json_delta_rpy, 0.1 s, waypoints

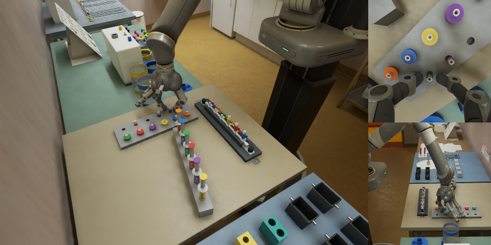R 576 -9 41, 0 0 -100, 80 -60 0, 23, tips 0 -24 175, 30 125 157, 0 22 178, -30 124 157. Base. Camera 727 634 599, -22 -68 -70, -94 34 -4

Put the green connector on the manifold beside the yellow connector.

{"arm": {"position": {"x": 0.8, "y": 0.2, "z": -3.3}, "rotation": {"roll": 0.4, "pitch": 0.0, "yaw": -0.1}, "thumb": {"thumb_x": 0.0, "thumb_y": -0.2, "thumb_z": 0.0}, "index": {"index_x": 0.0, "index_y": 0.1, "index_z": -0.1}, "middle": {"middle_x": 0.0, "middle_y": 0.1, "middle_z": -0.1}, "ring": {"ring_x": 0.0, "ring_y": -0.4, "ring_z": 0.4}}, "base": {"forward": -0.2, "left": 0.0, "turn_left": 0.0}}
